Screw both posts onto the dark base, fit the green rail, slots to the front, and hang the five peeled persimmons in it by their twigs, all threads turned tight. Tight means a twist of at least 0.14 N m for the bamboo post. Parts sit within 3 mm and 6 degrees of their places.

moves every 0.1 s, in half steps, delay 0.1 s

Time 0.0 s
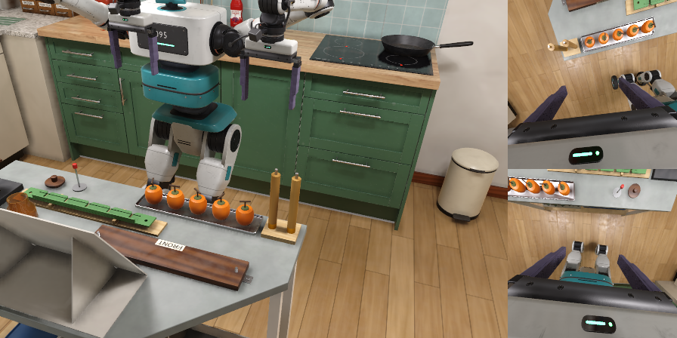C533 R405618579500600500408500538127e336562606 L509618523500600500408500538128e545562588

hold
B500500502
B500500509
B500500517
B500500526
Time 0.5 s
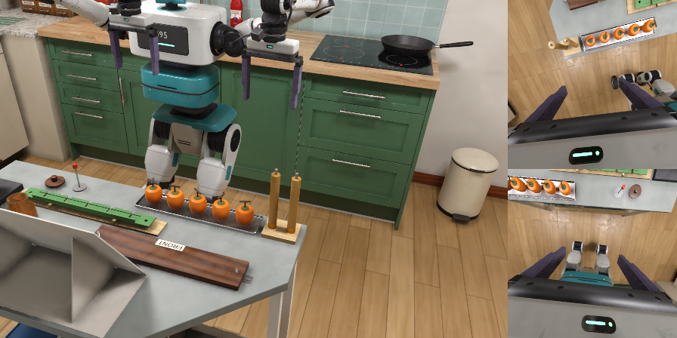C533 R406618578500600500407500537127e336562605 L511618524500600500407500537128e546562589

L502500500 B500500534
B500500542
R502500500 L502500502 B500500550
B500500557
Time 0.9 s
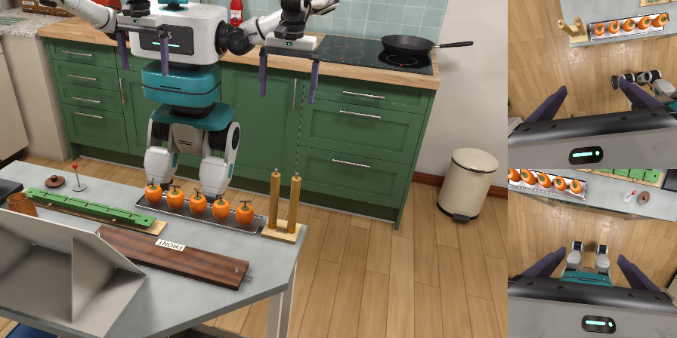C533 R414618576500600500403500526127e341562596 L525618534500600500403500526128e551562601

L502500500 B500500562
B500500567
B500500572
B500500576
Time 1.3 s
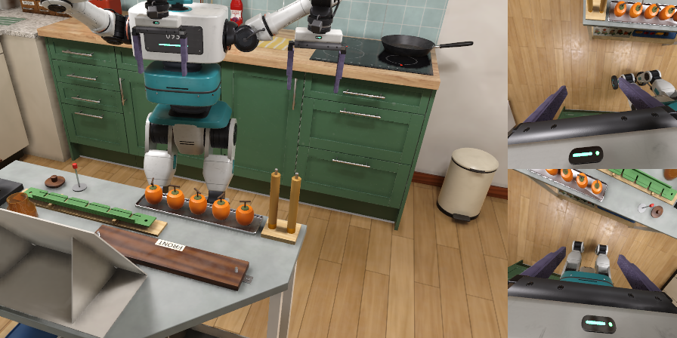C533 R429618574500600500400500507127e353562579 L546618554500600500400500507128e559562624

L502500502 B500500579
B500500581
B500500582
B500500581
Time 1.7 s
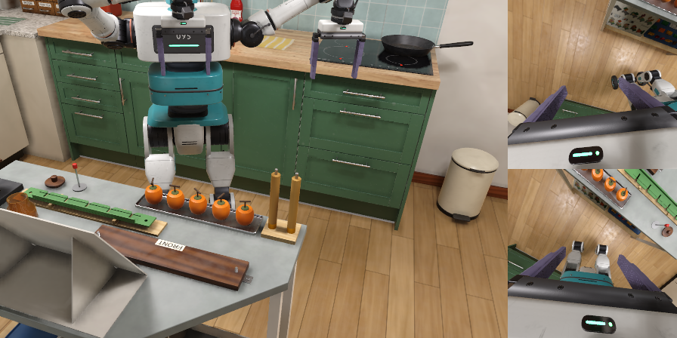C533 R448618575500600500402500483127e372562562 L566619584500600500402500482128e561563654

B500500580
R500500500 B500500579
B500500577
B500500573
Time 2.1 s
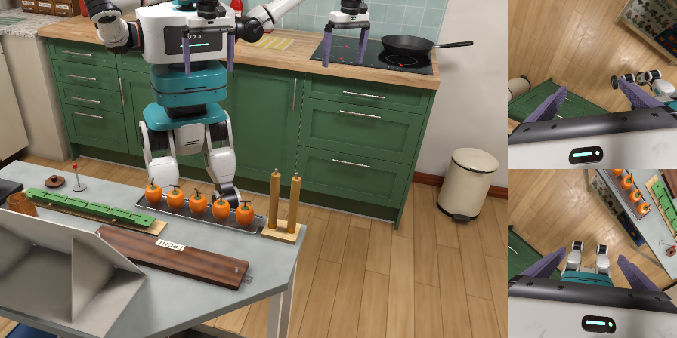C533 R465618580500600500409500459127e395562550 L578619618500600500409500459128e556563685

B500500568
L498500498 B500500562
B500500556
B500500550
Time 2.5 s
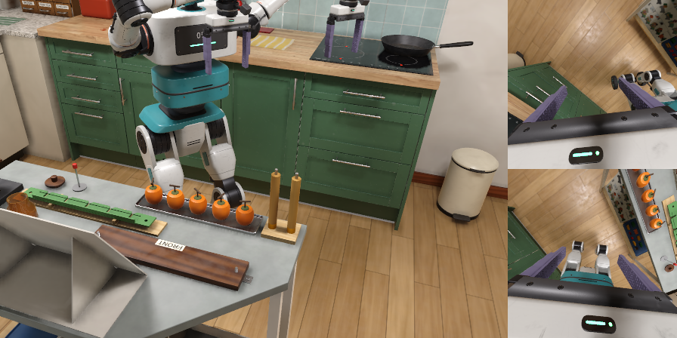C533 R479618588500600500419500442127e417562544 L581619647500600500419500442128e546562710

B500500543
B500500535
B500500527
L500500498 B500500518
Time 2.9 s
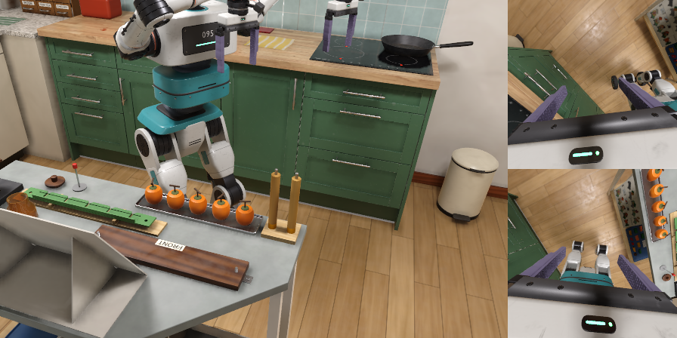C533 R486618594500600500427500432127e431562543 L580619665500600500427500432128e537562724

B500500509
R498500498 L500500498 B503500503
B512500500
B525500499
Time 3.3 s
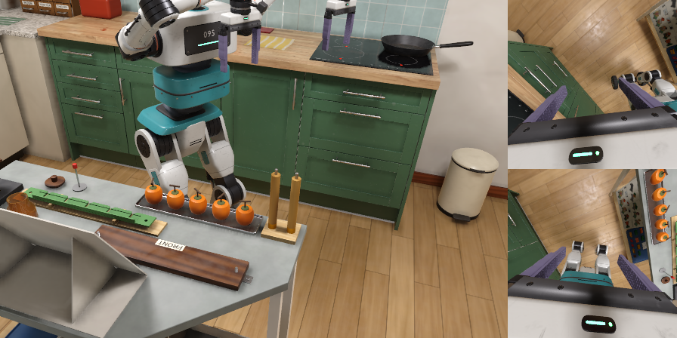C533 R487618595500600500428500430127e435562542 L580618668500600500428500430128e535562728

B538500499
B548500500
B556500500
L500500498 B561500499
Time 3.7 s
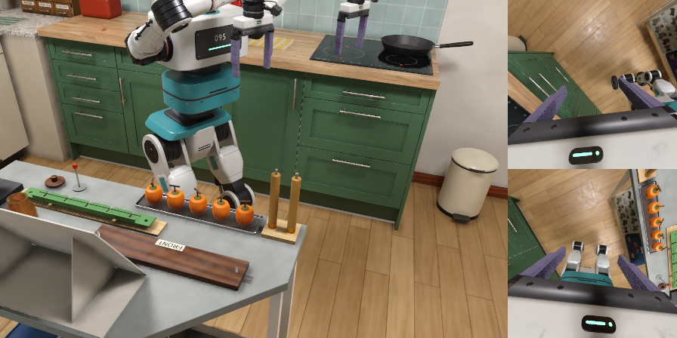C533 R500618582500600500428500430127e445562532 L593619656500600500428500430128e545562717

B563500499
B562500500
B558500500
B551500499
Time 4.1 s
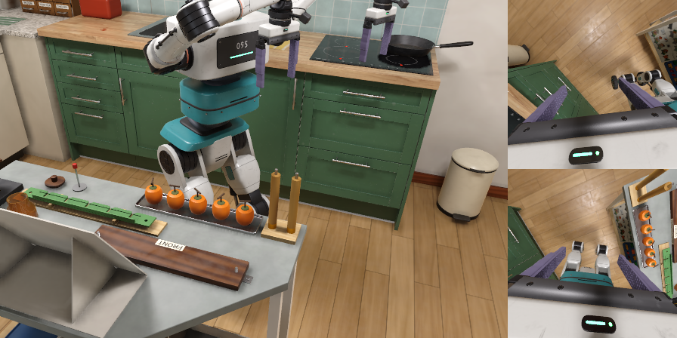C533 R519618562500600500428500431127e464562512 L612619635500600500428500431128e564562697

B542500499
B531500500
B518500500
B506500499
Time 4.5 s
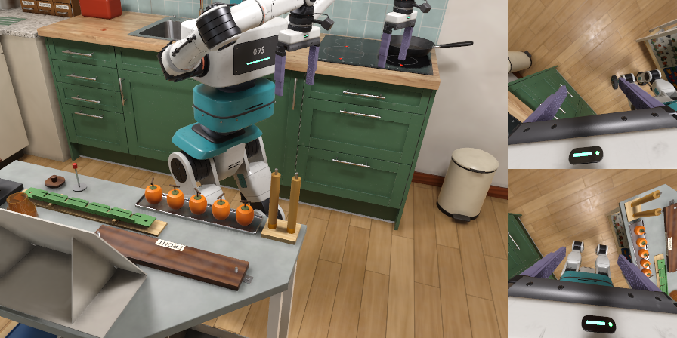C533 R531618550500600500428500431127e477562498 L624619623500600500428500431128e578562683

B500500494
B500500485
B502500474
B504500464
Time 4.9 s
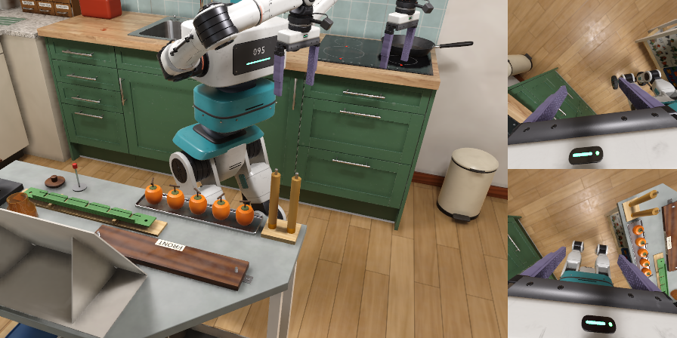C533 R529618548500600500426500433127e476562497 L624618618500600500426500433128e580562680

L500500498 B505500456
B505500448
L500500498 B505499440
R498500498 B506499434
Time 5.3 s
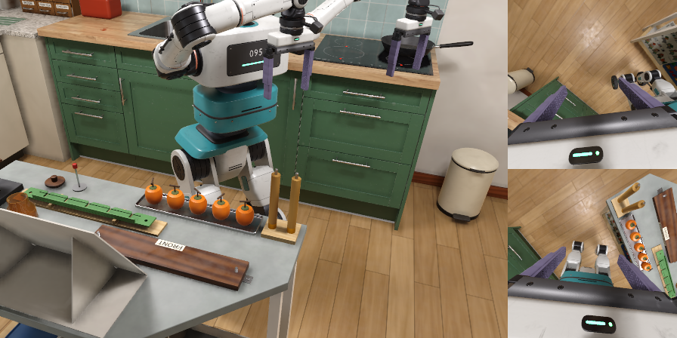C533 R522618540500600500417500444127e463562497 L626619595500600500417500444128e590562664

L498500498 B507500429
B507500425
L500500498 B507500422
B507499420
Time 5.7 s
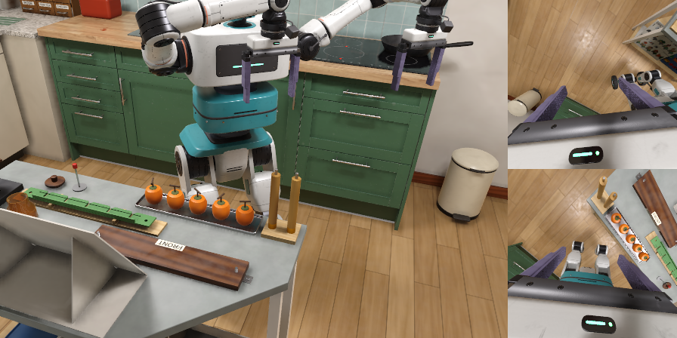C533 R508618529500600500407500464127e442562500 L622619560500600500407500464128e602562636

B507499420
B507499420
B507500422
B507500426
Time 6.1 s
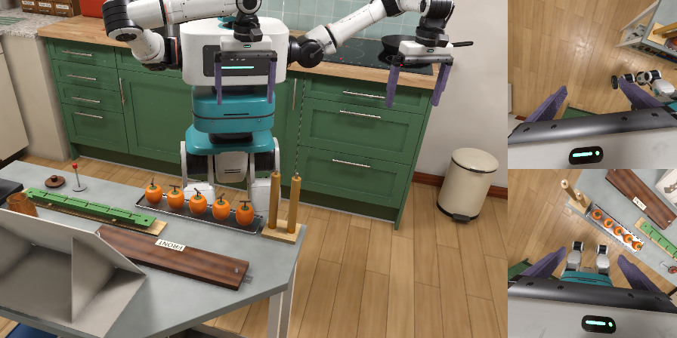C533 R491618521500600500401500487127e420562509 L609619524500600500401500487128e608561602

B506500431
B505499436
L500500502 B505499442
B505500449
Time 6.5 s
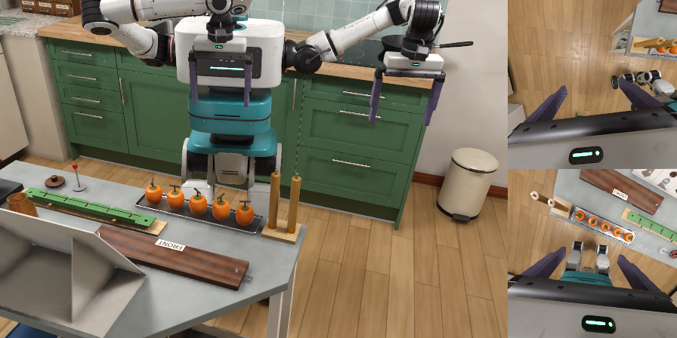C533 R475618518500600500400500508127e403562522 L591618497500600500400500508128e606561572

L502500500 B504500458
R502500500 B503500467
L502500502 B502500476
R502500500 L502500502 B501500486
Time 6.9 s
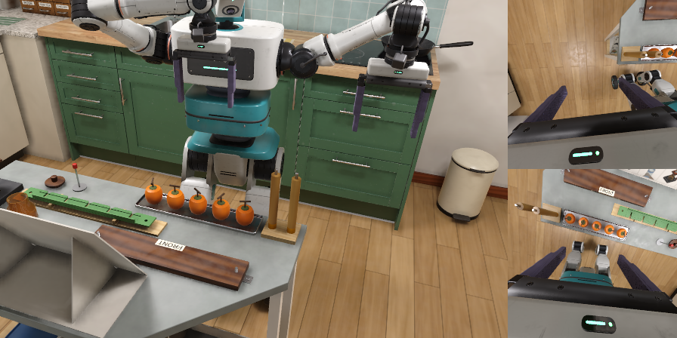C533 R466618518500600500402500520127e393562531 L579618483500600500402500520128e602562554

hold
hold
hold
L500500500
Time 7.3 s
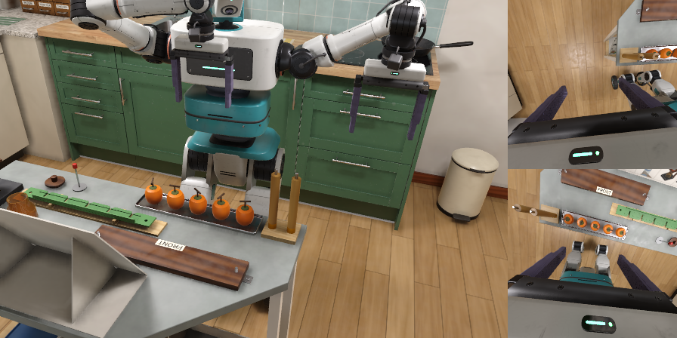C533 R465618518500600500402500521127e392562533 L577618481500600500402500521128e601562551

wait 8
L498500500
L496502497498500502500
L491506492495500505500
L488508490494500509500e503504505
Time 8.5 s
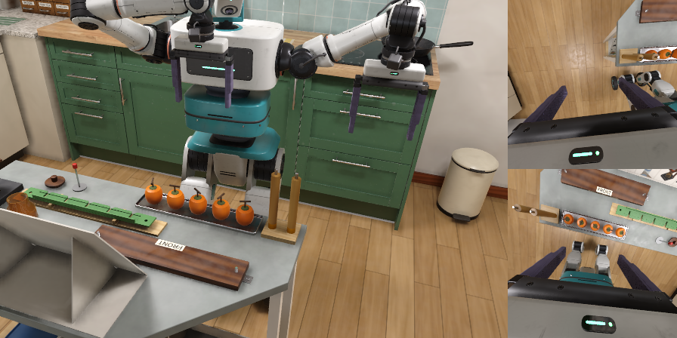C533 R465618518500600500402500521127e392562533 L576619481499600499402499521128e601562552

L484510487492500511500e503500509
L478510484490500512500e504504509
L473512481489500514500e509512508
L467512478487500518500e510514510
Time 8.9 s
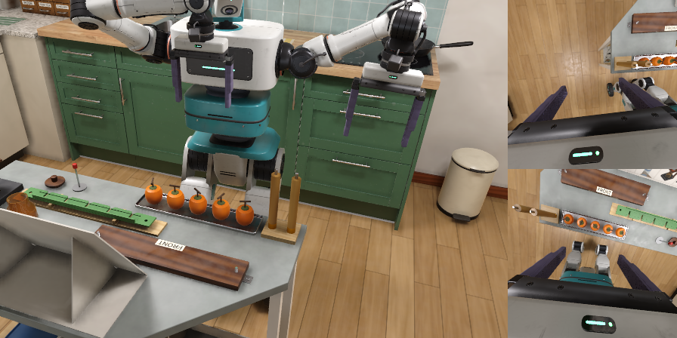C533 R465618518500600500402500521127e392562533 L572621478491599493403493522128e602563553

L462512475484498522500e510514512
L458510472482498523500e512516514
L453508469481498525500e512518512
L449504467481496527500e512520512
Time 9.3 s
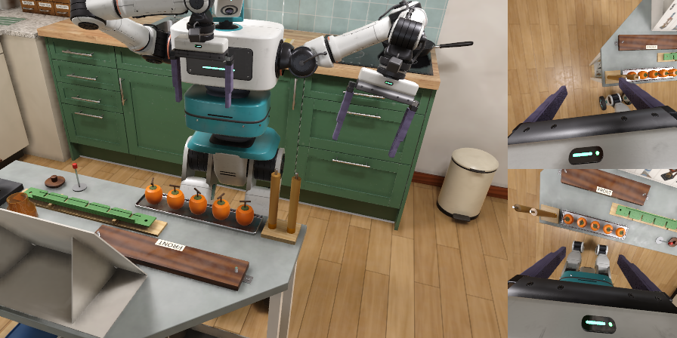C533 R465618518500600500402500521127e392562533 L564624472475595481405480522128e605566555

L446500464478496531500e514524513
L444494462476494532500e514526515
L444490460476494532500e514528513
L447486456474492532500e515532509
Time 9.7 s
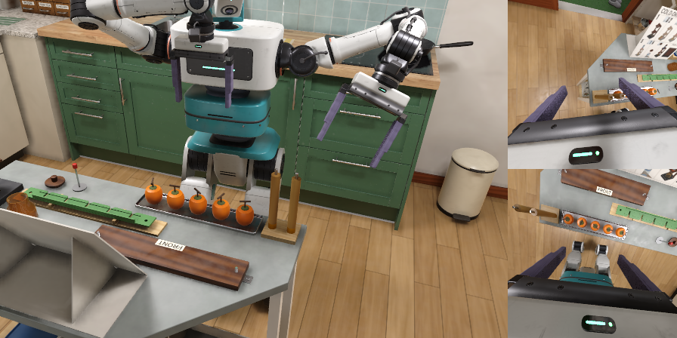C533 R465618518500600500402500521127e392562533 L552623464456582464410462524128e607571558

L450484452472492532500e515534507
L456484449468490529500e513538504
L464484443463490524500e513544498
L471488438458494517500e512552488
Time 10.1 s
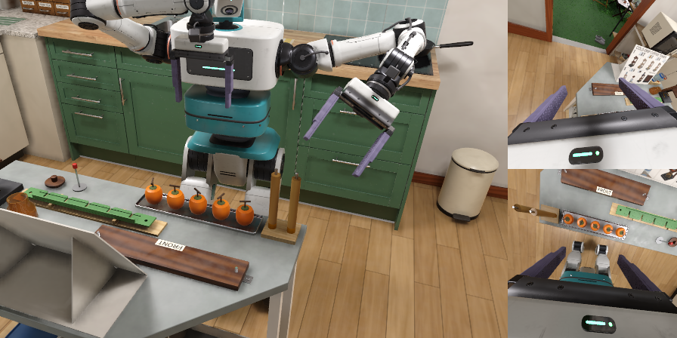C533 R465618518500600500402500521127e392562533 L542620453443561445419449528128e610578559

L472492438452498506500e510554479
L473496444448502495500e506550477
L469496456449506489500e503546474
L464494465452508485500e501544472
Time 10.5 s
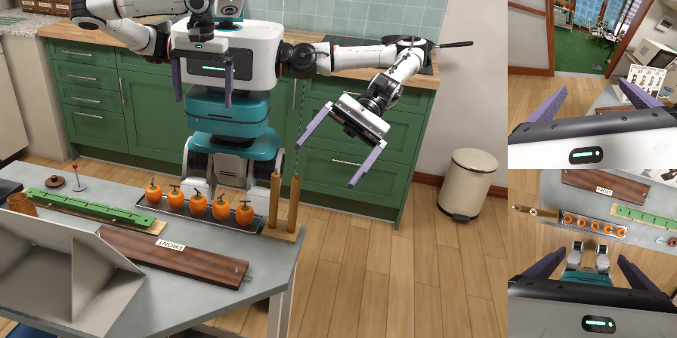C533 R465618518500600500402500521127e392562533 L536619440441537428420461545128e612590555

L456490476452512483500e497540469
L448486487450516483500e495538471
L441482498448518483500
L433474508446520482500
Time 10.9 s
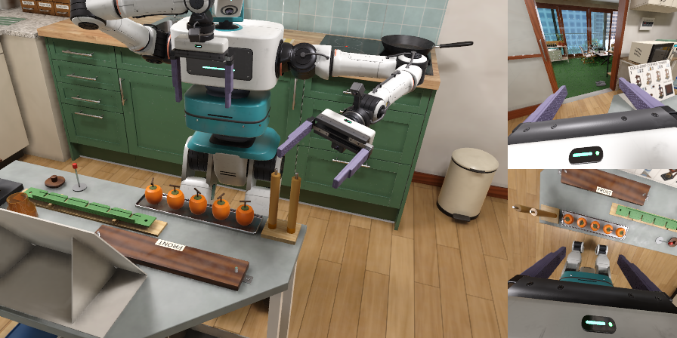C533 R465618518500600500402500521127e392562533 L525616436437516424423491563128e612599548

L429468520444522482500
L430462530440524483500
L432458539436526480500
L434458549435528478500
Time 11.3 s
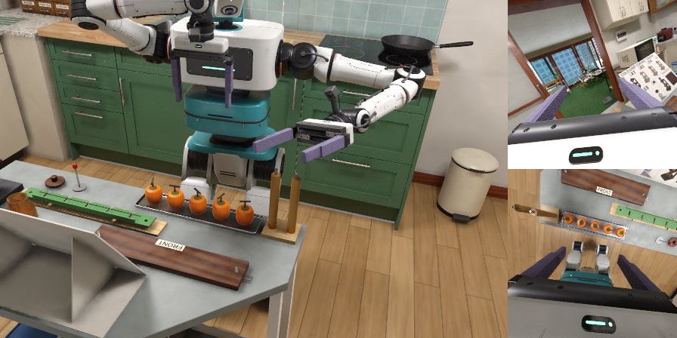C533 R465618518500600500402500521127e392562533 L510609441425494434435531570128e610607542

L441460555431526475500e492506478
L451466560428526471500e491498480
L458476564426526469500e495494485
L463492569429528467500e495490485
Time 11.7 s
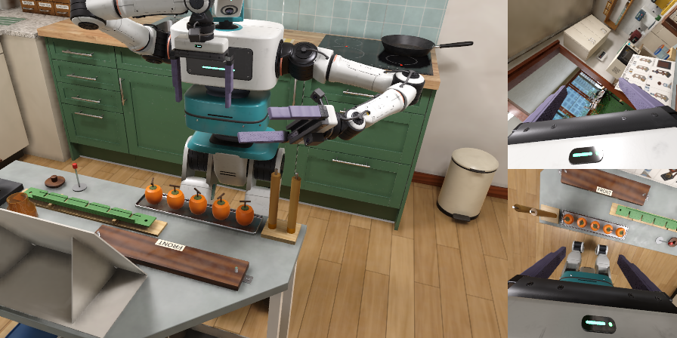C533 R465618518500600500402500521127e392562533 L497600453411482457460575552128e608609538

L464506575429532465500e497486485
L465522583429534463500e493486482
L466538587432538461500e491488480
L469552592434544460500e490486476
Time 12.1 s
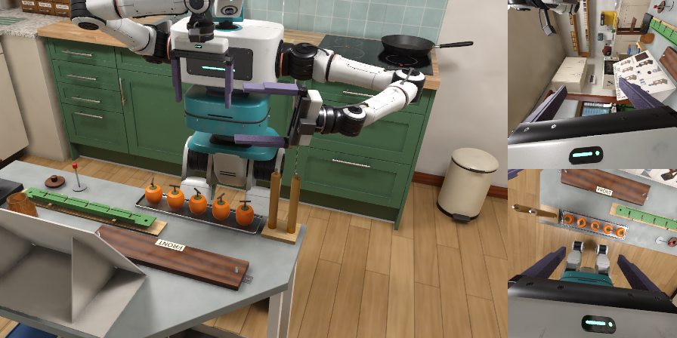C533 R465618518500600500402500521127e392562533 L489603470401493488492599509128e607607534

L477566593434548460500e485482469
L488576587438550458500e485480469
L502580578443550457500e483478471
Re498496500 L517582564445548456500e483472472
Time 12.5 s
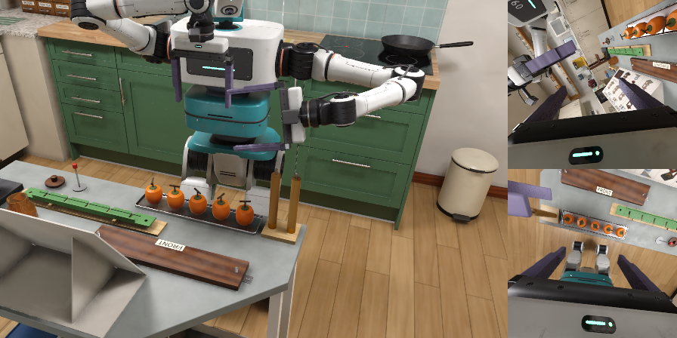C533 R465618518500600500402500521127e392562533 L485618489405526520516590460128e604603529

L530582548449546456500e480466474
L541578530453544457500e482466476
L553570511455540455500e482470478
L561560499459536456500e485470483
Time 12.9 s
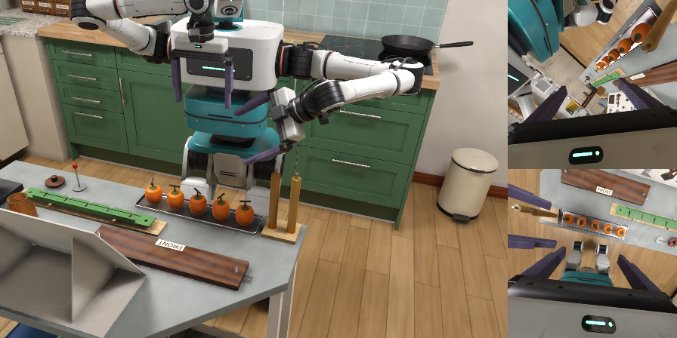C533 R465618518500600500402500521127e392562533 L493635498429564531522561424128e600596524

L565550487463532459500e482466485
L567538477467528459500e486464489
L568528472469524460500e487468492
L565518467472520464500e489474494
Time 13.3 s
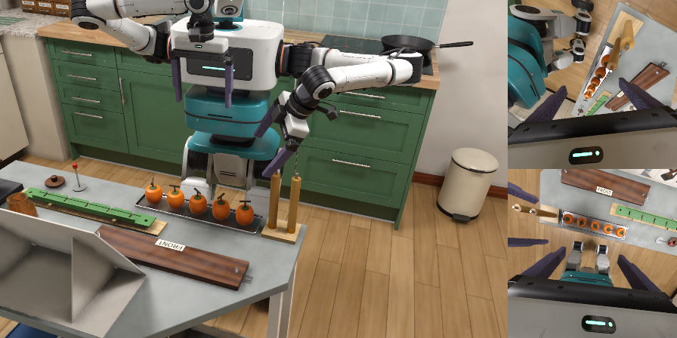C533 R465618518500600500402500521127e392562533 L507645495460589523516531407128e597590521

L561510466475518467500e489472496
L557504467479514470500e489474496
L550498470481512472500e492476499
L543494475484510477500e492480499
